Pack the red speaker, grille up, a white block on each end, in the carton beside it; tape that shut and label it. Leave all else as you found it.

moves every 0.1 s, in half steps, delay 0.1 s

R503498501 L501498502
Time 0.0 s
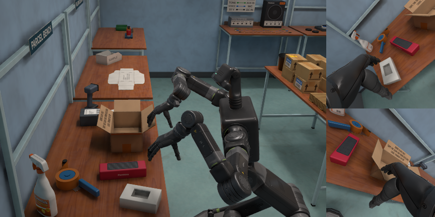C525 R500704637500600500401500511096t515488623i521606624m504606625r487607622l472604602e531661714 L505692543500600500599500489096t515512623i521394624m504394625r487393622l472396602e567688489

R504492502 L504492502
R504478502e503486498 L505478501e500488500
R504460502499500503500e511472498 L505460501499500503500e499474503
R505446501e514460497 L505444501e493468504
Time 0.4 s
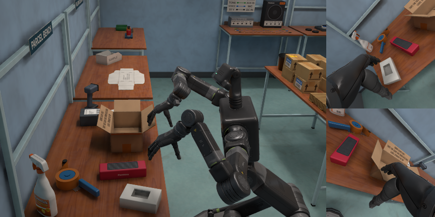C525 R500702637500600500401500511096t515488623i521606624m504606625r487607622l472604602e531661714 L505690543500600500599500489096t515512623i521394624m504394625r487393622l472396602e567688489

R505446501e514458497 L506444503e486470508
R503448501e514456497 L502448503e490464506
R501456502e512458498 L499456503e499462505
R501456502e512456498 L501454502e502460503
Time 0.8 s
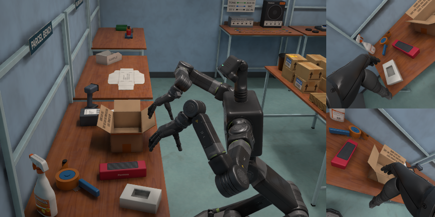C525 R501691637499600500401499511096t515488623i521606624m504606625r487607622l472604602e534652713 L505679543499600500599501489096t515512623i521394624m504394625r487393622l472396602e565681490

R501452502e512454498 L501452502e502458503
R499450503e512452498 L501448502e500456504
R501452502e512452498 L499450503e500456504
R499454503e511454498 L499452503e500456504
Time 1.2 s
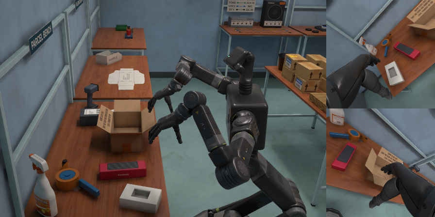C525 R501682637499600500401499511096t515488623i521606624m504606625r487607622l472604602e537643713 L505670543499600500599501489096t515512623i521394624m504394625r487393622l472396602e564673491

R499458503e510456497 L499458503e505456501
R499470503499500498500e506466499 L499470503e509464499
L499486503499500498500e508482498
hold
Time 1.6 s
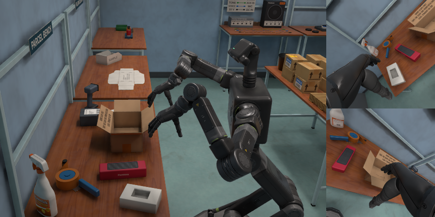C525 R500675637500600500401500511096t515488623i521606624m504606625r487607622l472604602e539635713 L505663543500600500599500489096t515512623i521394624m504394625r487393622l472396602e565665492

hold
hold
R502496503
hold
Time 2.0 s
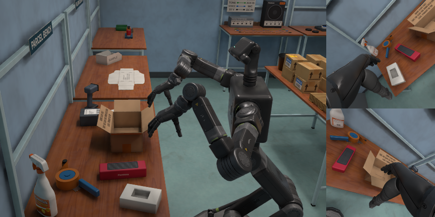C525 R500675637500600500401500511096t515488623i521606624m504606625r487607622l472604602e539634713 L505663543500600500599500489096t515512623i521394624m504394625r487393622l472396602e565664492

R503498501
R503500498499502498500
R506504494494502497500
R507506489487506494500e499504503
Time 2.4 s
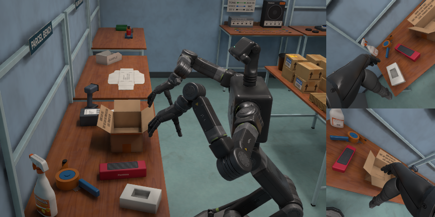C525 R501675637501600499401501512096t515488623i521606624m504606625r487607622l472604602e539634713 L505663543500600500599500489096t515512623i521394624m504394625r487393622l472396602e565664492

R511510482480508489500e500502500
R514512476475512484500e500500500
R519516468470514480500e500500500
R522514462465520476500e499500498
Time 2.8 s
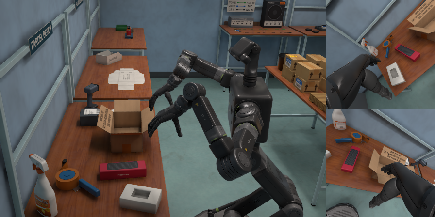C525 R503678632508598485402511517096t515488623i521606624m504606625r487607622l472604602e539635713 L505663543500600500599500489096t515512623i521394624m504394625r487393622l472396602e565664492

R524514457460524470500e499502498
R526510453455530466500e499506503
R528506449451536459500e500506504
R526498446448542454500e501504506
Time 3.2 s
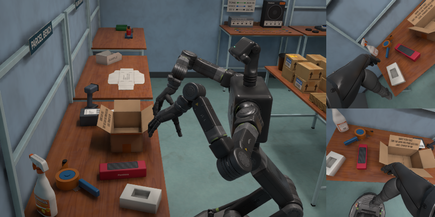C525 R508680622523587456411537527096t515488623i521606624m504606625r487607622l472604602e538635713 L505663543500600500599500489096t515512623i521394624m504394625r487393622l472396602e565664492

R523492443445548448500e500506504
R519484441444554442500e500506504
R513476442443562433500e500506504
R501468446443566424500e499508503
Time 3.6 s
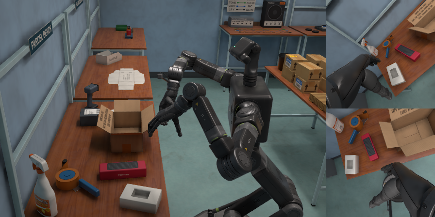C525 R512678608527553420443576531096t515488623i521606624m504606625r487607622l472604602e539636714 L505663543500600500599500489096t515512623i521394624m504394625r487393622l472396602e565664492

R488458451442572418500e501506506
R472454459442576411500e500508504
R459452468443580404500e500508504
R442452480441582398500e501508506
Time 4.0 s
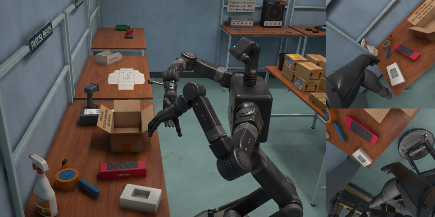C525 R508668598497508400506599508096t515488623i521606624m504606625r487607622l472604602e539638715 L505663543500600500599500489096t515512623i521394624m504394625r487393622l472396602e565664492

R427456493441584393500e501508506
R412464507440584387500e500510504
R400474523438584383500
R389484536434584381500
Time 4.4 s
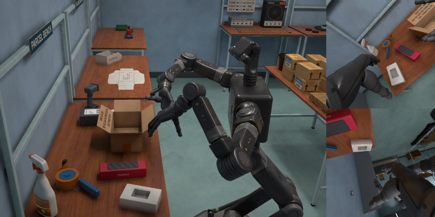C525 R490660597441493419560564451096t515488623i521606624m504606625r487607622l472604602e539639716 L505663543500600500599500489096t515512623i521394624m504394625r487393622l472396602e565664492

R379494551427588381500
R375504563423590385500
R373514575421594391500
R377522587422596400500
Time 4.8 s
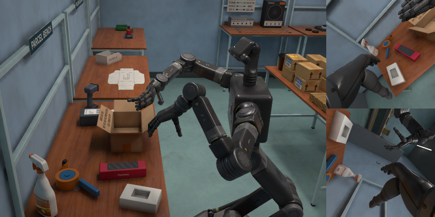C525 R464661609411527463533482407096t515488623i521606624m504606625r487607622l472604602e538641716 L505663543500600500599500489096t515512623i521394624m504394625r487393622l472396602e565664492

R391530595424598412500e493492479
R407542604427598422500e491492475
R428550608430600430500e492488474
R451558611434600437500e492488474
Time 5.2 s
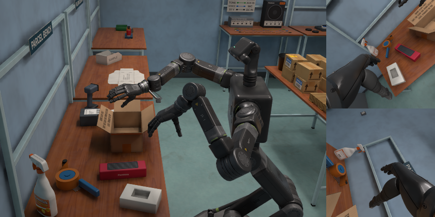C525 R444670630427568494451442435096t515488623i521606624m504606625r487607622l472604602e537640712 L505663543500600500599500489096t515512623i521394624m504394625r487393622l472396602e565664492

R472560608440600444500e491490473
R490556607446600450500e491490473
R505552601455598457500e492488470
R518544596463594464500e490486467
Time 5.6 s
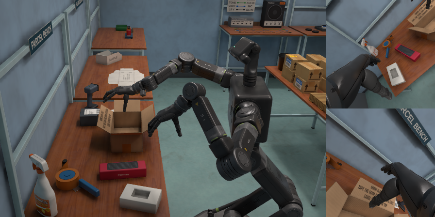C525 R439683651457590502410457508096t515488623i521606624m504606625r487607622l472604602e535638708 L505663543500600500599500489096t515512623i521394624m504394625r487393622l472396602e565664492

R526528586473590469500e494482466
R531512579480586472500e495480464
R536500567484578477500e496482465
R539488556488570479500e495480464
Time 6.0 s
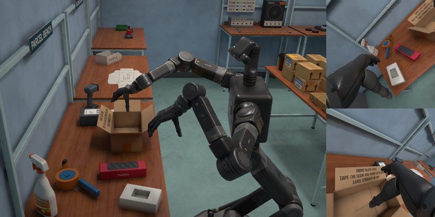C525 R445689668478598503427482566096t515488623i521606624m504606625r487607622l472604602e534635702 L505663543500600500599500489096t515512623i521394624m504394625r487393622l472396602e565664492

R540482546490564483500e497482467
R539478535493556483500e500482468
R538478526494548485500e499484470
R536478519495540487500e499486475
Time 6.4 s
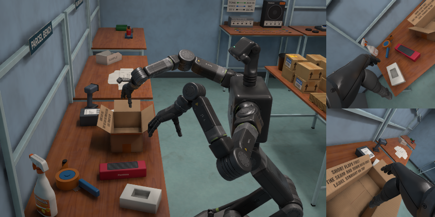C525 R453687676492600502460494591096t515488623i521606624m504606625r487607622l472604602e534631697 L505663543500600500599500489096t515512623i521394624m504394625r487393622l472396602e565664492

R532480512495534491500e499492482
R526482508498528492500e501494481
R520486507499520494500e500494484
R515490505497512495500
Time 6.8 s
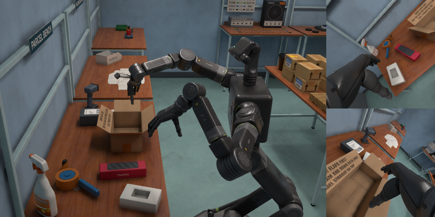C525 R459684678498600501481499598096t515488623i521606624m504606625r487607622l472604602e534629693 L505663543500600500599500489096t515512623i521394624m504394625r487393622l472396602e565664492

R510492501498506497500
R505496501
hold
hold
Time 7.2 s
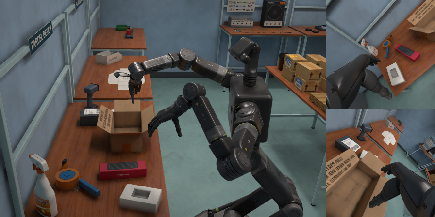C525 R460683678500600500485500599096t515488623i521606624m504606625r487607622l472604602e534629692 L505663543500600500599500489096t515512623i521394624m504394625r487393622l472396602e565664492

hold
hold
R505496504
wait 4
B500503500
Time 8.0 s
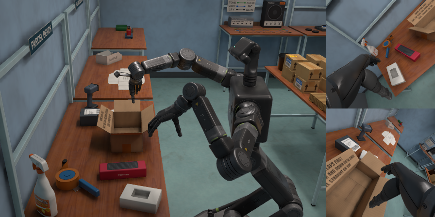C525 R461682679500600500485500599096t515488623i521606624m504606625r487607622l472604602e534628692 L505663543500600500599500489096t515512623i521394624m504394625r487393622l472396602e565664492

B500510500
B499519500
B499528501
B499535501
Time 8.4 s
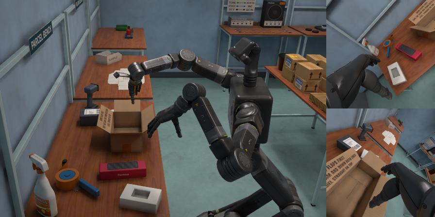C525 R460683675500600499485501599096t515488623i521606624m504606625r487607622l472604602e533628688 L504663539500600499599500489096t515512623i521394624m504394625r487393622l472396602e565664488

B499542501
B498548501
B498554502
L503498498 B498557502
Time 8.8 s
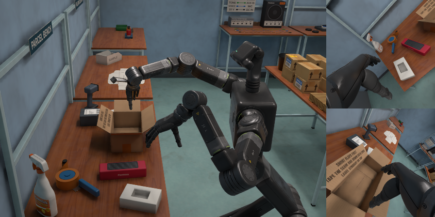C525 R458682655500600500485500599096t515488623i521606624m504606625r487607622l472604602e532628671 L503663520500600499599500489096t515512623i521394624m504394625r487393622l472396602e564664471

B498560502
B498563501
B498563501
B498561502
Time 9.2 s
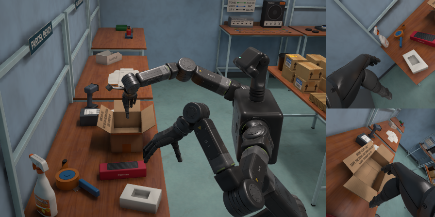C525 R456682629500600500484500599096t515488623i521606624m504606625r487607622l472604602e530628646 L502663494500600500599500489096t515512623i521394624m504394625r487393622l472396602e563664446

B498559502
B498556501
B498551501
B498545501
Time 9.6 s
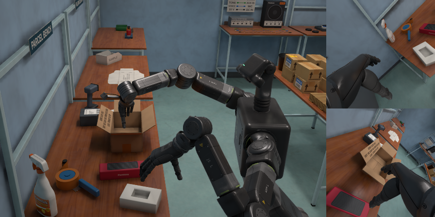C525 R454682604500600500484500599096t515488623i521606624m504606625r487607622l472604602e528628621 L500663469500600500599500490096t515512623i521394624m504394625r487393622l472396602e561664421

B499539501
L503496505500500500500 B499531501
B499523501
L501496506 B499515501
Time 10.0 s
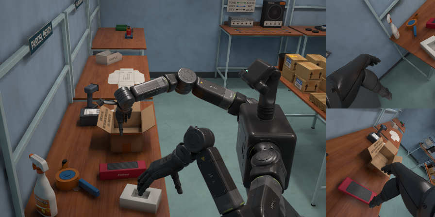C525 R453682588500600500483500599096t515488623i521606624m504606625r487607622l472604602e526628605 L499663453500600500600500490096t515512623i521394624m504394625r487393622l472396602e560664405

hold
hold
hold
hold
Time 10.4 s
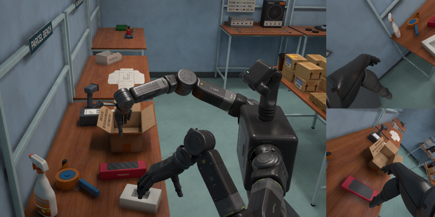C525 R453682586500600500483500599096t515488623i521606624m504606625r487607622l472604602e526628601 L500663451500600500600500490096t515512623i521394624m504394625r487393622l472396602e560664401

hold
hold
R504542502 L503498501
R503586510
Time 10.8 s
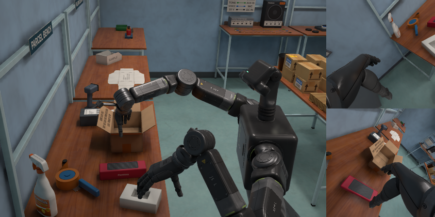C525 R453682585500600500483500599096t515488623i521606624m504606625r487607622l472604602e526628600 L499663451500600500600500490096t515512623i521394624m504394625r487393622l472396602e561664401

R504616511
R503614510e486548503
R504612507e489554502
R505612504501502502500e488568502
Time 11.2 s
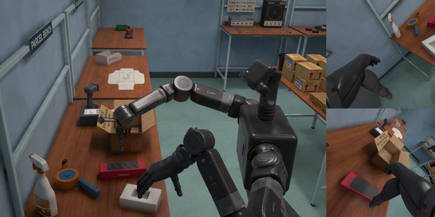C525 R453705587500600500483500599096t515488623i521606624m504606625r487607622l472604602e524637603 L499663451500600500600500490096t515512623i521394624m504394625r487393622l472396602e560664401

R506612506e489578504
R504606507e492570498
R503570505
hold
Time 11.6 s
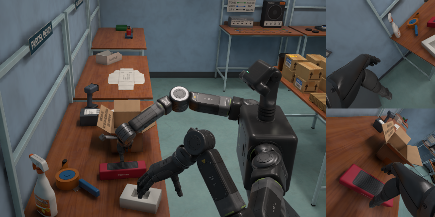C525 R454726588500600500484500599096t515488623i521606624m504606625r487607622l472604602e521651603 L499663451500600500600500490096t515512623i521394624m504394625r487393622l472396602e560664401

R501498502
hold
hold
R500520504
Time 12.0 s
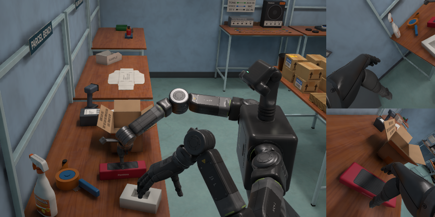C525 R454728588500600500484500599096t515488623i521606624m504606625r487607622l472604602e521653603 L500663451500600500600500490096t515512623i521394624m504394625r487393622l472396602e560664401

R501542506498500501500e500540504
R503554505
R502550503
R501548502
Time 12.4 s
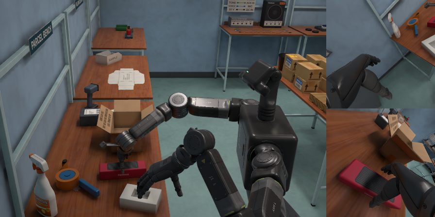C525 R454736589500600500484500599096t515488623i521606624m504606625r487607622l472604602e521659603 L499663451500600500600500490096t515512623i521394624m504394625r487393622l472396602e560664401

R503546501
R503530501
hold
R501498502
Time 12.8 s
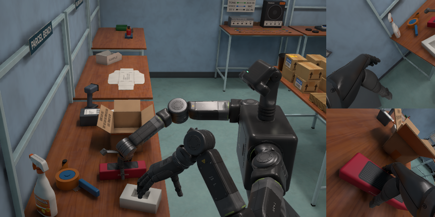C525 R454743588500600500484500599096t515488623i521606624m504606625r487607622l472604602e521665601 L499663451500600500600500490096t515512623i521394624m504394625r487393622l472396602e560664401

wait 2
Rt500505501i500495501m500495500r500495500l500497502
hold
Rt500504501i500495501m500495500r500495500l500497502
Rt500506500i500494500m500495500r500495500l500496502
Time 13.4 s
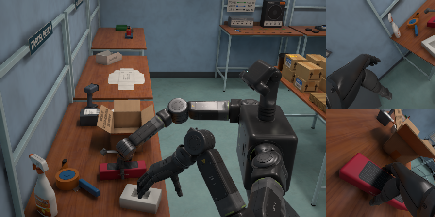C525 R454743588499600500484500599094t515493624i521601625m504602625r488602622l472602604e521665601 L499663451500600500600500490096t515512623i521394624m504394625r487393622l472396602e560664401

Rt500506500m500495500r500495500
Rt500505500i500496500m500495500r500495500l500497501
Rt500505500i500495500m500495500r500495500
Rt500506500i500495500m500495500r500495500
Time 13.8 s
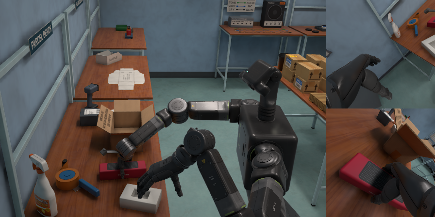C525 R454743588499600500484500599081t515499624i521595625m504596625r488596622l472597606e521665601 L499663451500600500600500490096t515512623i521394624m504394625r487393622l472396602e560664401

Ri500496500m500495500r500495500l500496502
Rt500501500i500495500m500495500r500495500l501491504
Ri500495500m500495500r500495500l501486503
Rm500495500r500495500l501494502
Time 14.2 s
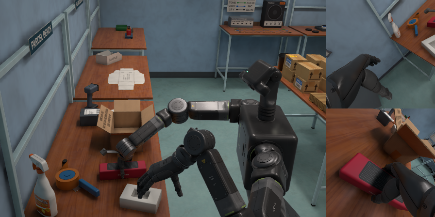C525 R454743589499600500484500599073t515501624i521588625m504589625r488589622l472593608e521665601 L499663451500600500600500490096t515512623i521394624m504394625r487393622l472396602e560664401

Ri500501500m500495500r500495500l500498501
Ri500501500m500495500r500495500l500502500
Rt499511501i500496500m500499500r500499500l501497501
Rt500528499i500486499m500496499r500498500l501497501
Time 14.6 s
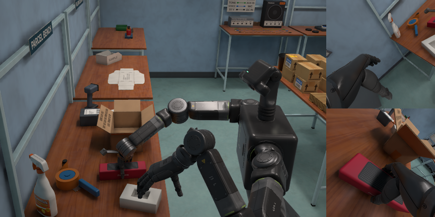C525 R454743588500600500484500599073t516499624i521588625m504585625r488585622l472591609e521665601 L499663451500600500600500490096t515512623i521394624m504394625r487393622l472396602e560664401

Rt501544495i500479498m500492499r500496500l501497501
Rt501547493i500479498m500490499r500495500l501497501
Rt500545493l501496501
Rm500490498l502496501
Rt499544493i499478497l502496501
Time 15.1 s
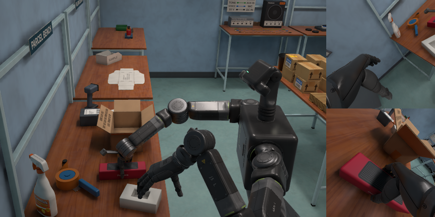C525 R454743588500600500484500599068t517503624i521585625m504585626r487585622l472590609e521665601 L499663451500600500600500490096t515512623i521394624m504394625r487393622l472396602e560664401

Rl502496501
hold
R502494503
R502464503501498502500
R504434500503494505500
R509420488513482515500t498544492m501489498
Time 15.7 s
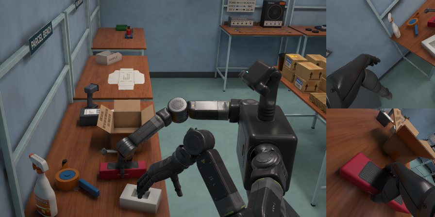C525 R454741588499600501483499599068t517503624i520586625m504585625r487585622l472589609e521664602 L499663451500600500600500490096t515512623i521394624m504394625r487393622l472396602e560664401

R520430475526470525500e504454523
R526446464535460533500e504476519
R525454463538456538500e502490512
R526462464541454539500t497544492e502508512
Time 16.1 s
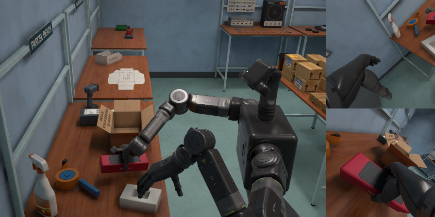C525 R456728584480597517465477591068t517503624i520586625m504585625r487585622l472589609e522655607 L500663451500600500600500490096t515512623i521394624m504394625r487393622l472396602e561664401

R525462467541454539500e501512506
R526464469540454537500e501518506
R525464467539454540500e501520506
R525466467541454539500e502524508
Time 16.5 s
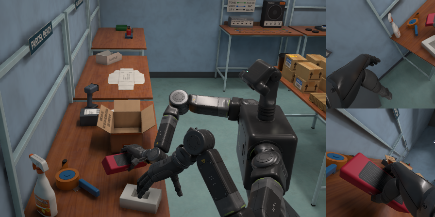C525 R460722578449580531450443566068t516503624i520585625m504585625r487585622l472589609e523657609 L499663451500600500600500490096t515512623i521394624m504394625r487393622l472396602e561664401

R525466467541454539500e502524503
R523464468541454539500e504518511
R524466470539454540500e507526521
R524468473539452540500e510528526
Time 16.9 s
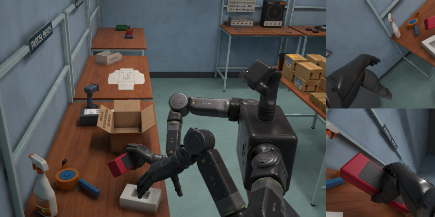C525 R463715571422555529453417531068t516502624i520585625m504585625r487585622l472589609e523662610 L499663451500600500600500490096t515512623i521394624m504394625r487393622l472396602e561664401

R522466474539452540500e514522536
R522466474541452539500e516518539
R522466474541454539500e519516545
R520466475541454539500e522512547
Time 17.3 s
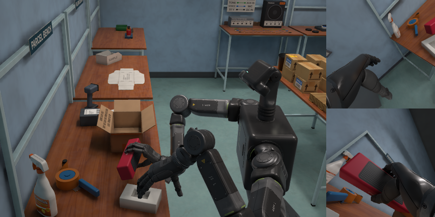C525 R467708565404526512473404494068t516502624i520585625m504585625r487585622l472589609e526666617 L499663451500600500600500490096t515512623i521394624m504394625r487393622l472396602e560664401

R518470476541454539500e524508551
R517474477542452541500e525508548
R517480477541452539500t497544493i500479498r501495499e526508545
R514480476542452541500e523502540
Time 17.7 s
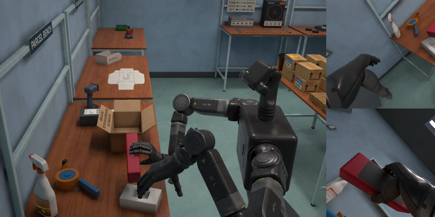C525 R470703558401501485505407463068t516502624i520585625m504585625r487585622l472589609e530669626 L499663451500600500600500490096t515512623i521394624m504394625r487393622l472396602e560664401

R514484476541452539500e522506534
R512486477541454539500e518502527
R512484477541454539500e509496516
R511484475541452539500e500492504
